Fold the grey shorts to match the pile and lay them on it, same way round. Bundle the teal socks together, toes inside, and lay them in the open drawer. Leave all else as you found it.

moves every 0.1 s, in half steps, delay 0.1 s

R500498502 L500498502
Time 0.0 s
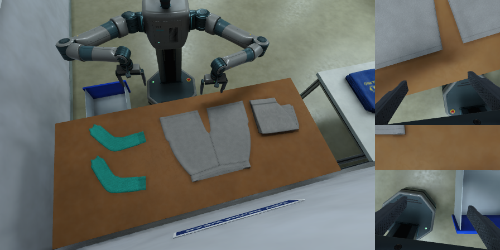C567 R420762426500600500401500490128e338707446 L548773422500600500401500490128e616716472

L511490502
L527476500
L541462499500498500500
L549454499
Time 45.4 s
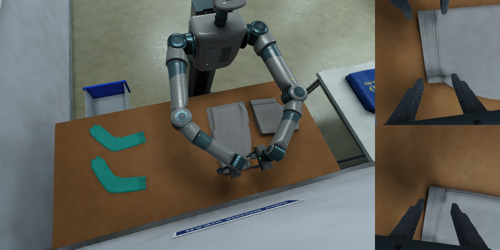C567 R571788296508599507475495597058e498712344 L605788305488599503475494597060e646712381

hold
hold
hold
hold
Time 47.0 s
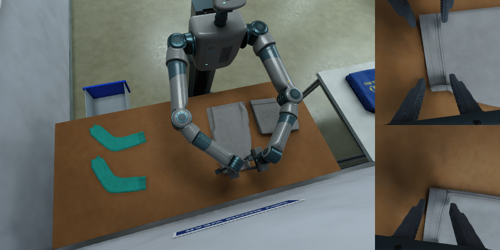C567 R570795295512599508476495597052e498716345 L600795303485599502476495597052e642716380

R500542502 L500542502
R500532502 L501532504
R499526502 L499526504
R499518502 L499516502
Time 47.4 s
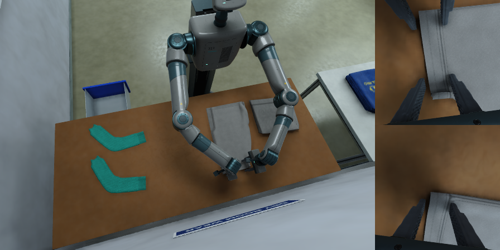C567 R570801295512599508476495597052e499720345 L600801303485599502476495597052e641720380

R499512502 L500510502
hold
hold
hold
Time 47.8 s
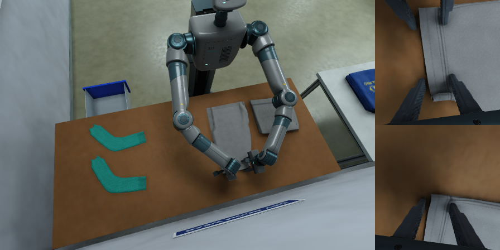C567 R570802295512599508476495597052e499720345 L600802302485599502476495597052e640721380

R499504504500500500496 L499502504500500500496
R499502504500500500492 L497502507500500500492
R497502505
R497504505498500500496 L499502506500500500496
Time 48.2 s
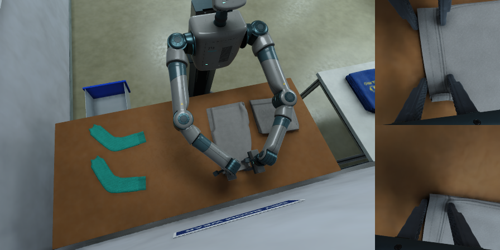C567 R570802295512599509476494597044e499720346 L600802303485599502476495597044e640721380

R497502507 L498502509
R497504507498500500495 L498502509498500500496
R497504507
R497504507500500498496 L500502508500500500496
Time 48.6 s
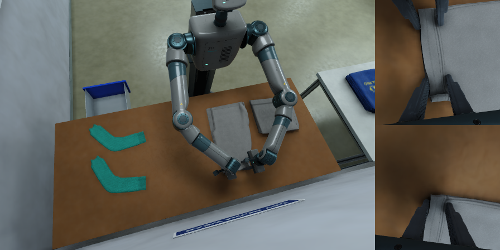C567 R570802296512599508476495597035e498720345 L600802303485599501476495597036e642721381

R498504509 L500502508
R497504507500500500496 L500502508500500500496
R497504507
R497504507500500500496 L500504508500500500495
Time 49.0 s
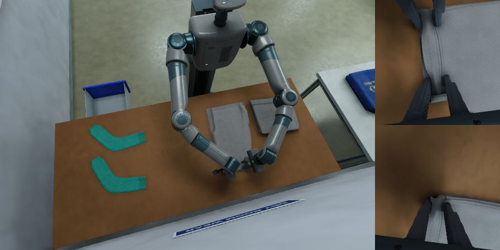C567 R570802297512599508476495597027e497720345 L600802304485599502476495597028e642721381

R498504509
R497504507500500500496 L500504508500500500496
R498504509 L498502509
R497504507500500500495 L500504508500500500496e498498500
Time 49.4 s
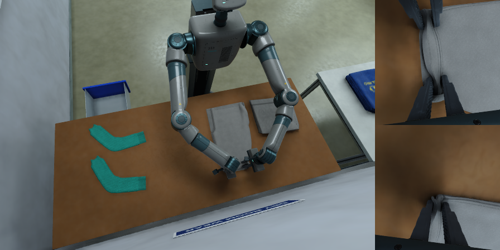C567 R570802297512599508476495597020e497720345 L600802305485599502476495597020e643721382

R498504509 L500504508
R496504507500500500496 L500504508500500500495
R496504507
R496506509500500500494 L500504508500500500493
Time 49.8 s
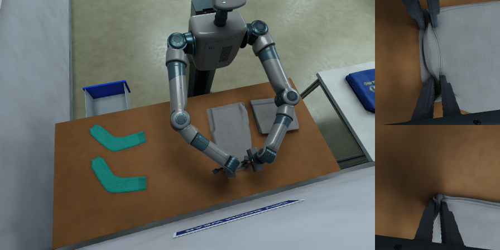C567 R570802298512599508476495597012e496720345 L599802306485599501476495597013e644720382

R496506511500500500494 L499504513500500500493
R495504513 L499506515500500500495
L501506514500500500495
L502508510
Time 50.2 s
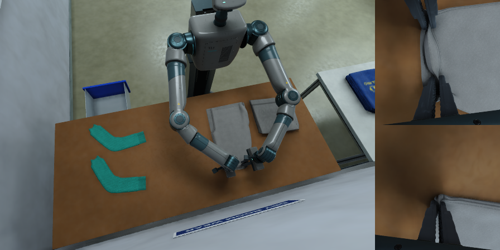C567 R569802299513599508476495597006e494720345 L599802307485599501476495597008e645720382

hold
hold
R497496507 L504498507
R497486507 L502488508
R496472509498500500500 L502474510500500498500
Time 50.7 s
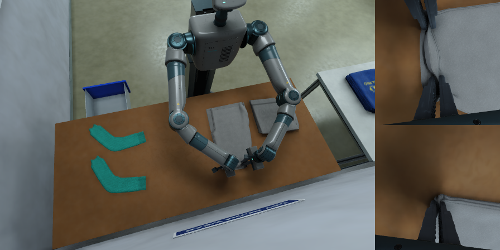C567 R569802300513599508476495597006e493720345 L599801307485599501476495597007e646720383

R496458511496500501500 L501462512498500499500
R495446513494500499490 L497446515495500497500
R494438518494500499500e478460493 L496438519493500497500
R495432522493500497500e470458495 L497432521491500498500
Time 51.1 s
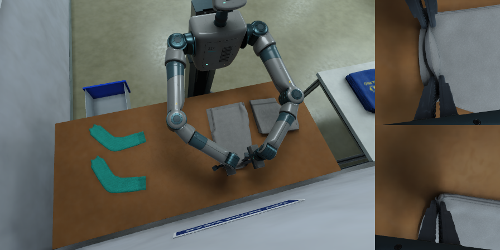C567 R569795301513599506476497597005e489715344 L599795309486599499476497597007e651716384

R495428524491500498500e470456495 L495430524491500498500
R494428528491500498500e465464498 L494428528491500498500e534458513
R493432530489500498500 L493432530491500498500
R493450524 L495452524
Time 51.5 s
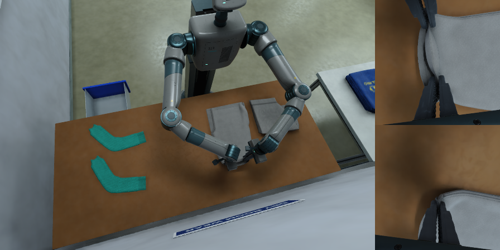C567 R568782305514599500476504597005e482708344 L598782313487599493476504597007e657709386

L497474515496500499500
hold
hold
hold
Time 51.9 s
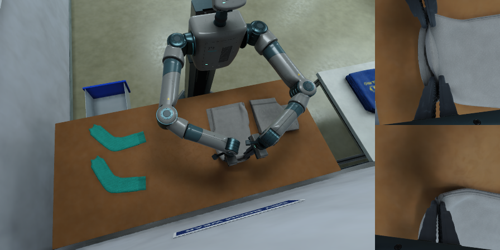C567 R567779307514599498476505597005e480706344 L597779315488599491476506597007e659707387

hold
R496474517496500499500 L496474517496500499500
R493454530491500498500 L493452530493500497500
R489436543489500496500 L490436545489500498500
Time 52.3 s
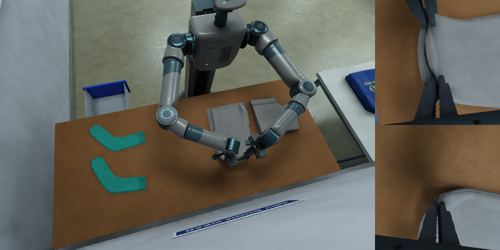C567 R567778308515599497476506597005e478704344 L597778316488599490476507597007e661705388

R485434553489500496500 L488432554489500498500
R485436559489500496500 L487436558489500498500
R484442563489500498500 L485440561489500496500
R482448566487500499500 L484448565487500497500e527466518
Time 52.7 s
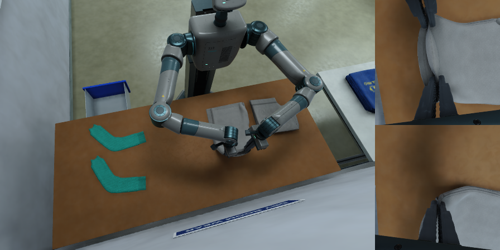C567 R565767317517598490476514596005e470699345 L595767324489598484476513596007e667700392

R484456565487500497500 L484456565487500497500
R488470548 L489470550489500498500
R494484528
R496494511498500500500 L498494511
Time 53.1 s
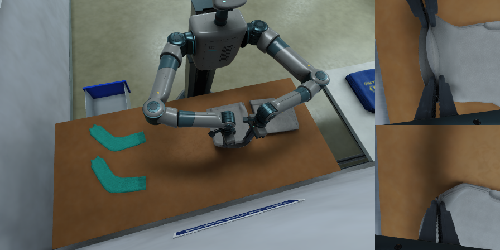C567 R563760326519597484476521595005e466695346 L593760334491597476476521595007e671696395

R499498502
hold
hold
L499496504
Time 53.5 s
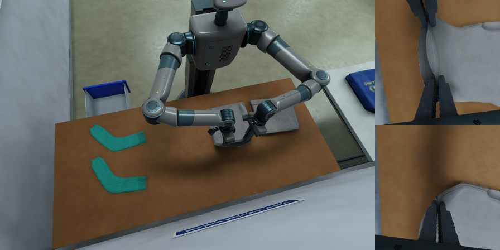C567 R563760326518597483477521595005e466695346 L593760334491597477476521595007e671696395

hold
R501498504 L499496502
hold
hold
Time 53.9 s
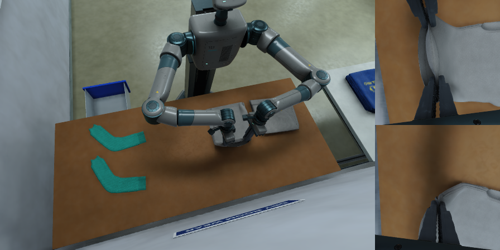C567 R563760327518597483477521595005e466695346 L593760334491597477476521595007e671695395

R499496502
hold
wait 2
R500498502 B499500500
B492500500
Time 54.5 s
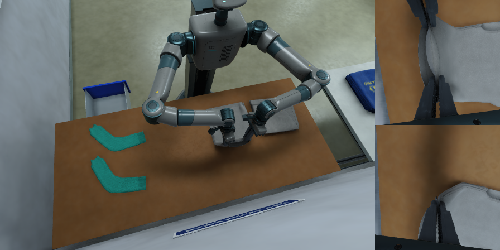C567 R563760327518597483476521595005e466694346 L593760334491597477476521595007e671695395

B480500500
B468500500
L497490513498500499500 B457500500
B447500500
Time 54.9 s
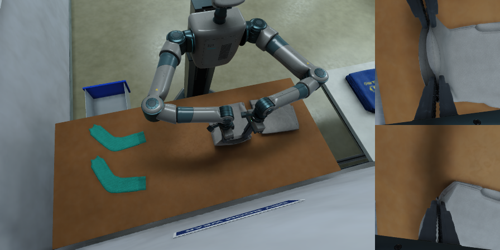C567 R560760339518597483476521595005e462694358 L589760347491597477476521595007e668695407

B441500500
B439500501
B439500501
B441500500
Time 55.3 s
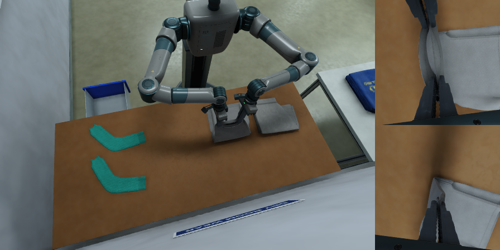C567 R554760362518597483476521595005e456694384 L584760370492597476476521595007e661695433

B447500500
B455500501
B466500500
B478500500
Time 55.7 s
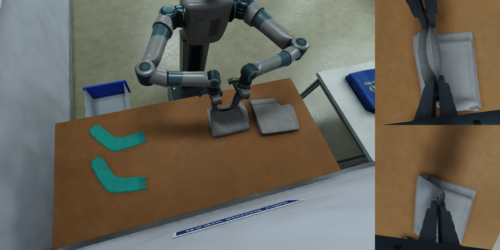C567 R548760384518597483476521595005e451695404 L578759392492597476476521595007e656695453

B490500500
hold
hold
hold
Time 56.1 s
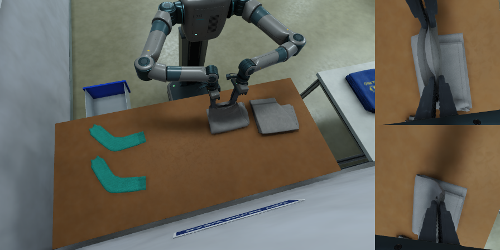C567 R548760387518597483476521595005e451695406 L577760394491597477476521595007e655696455

hold
hold
hold
hold
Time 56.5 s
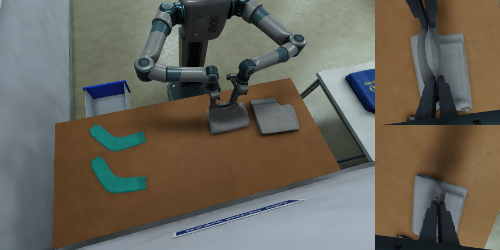C567 R547760388518597483476521595005e451694406 L577760395492597476476521595007e656695455

hold
hold
hold
hold
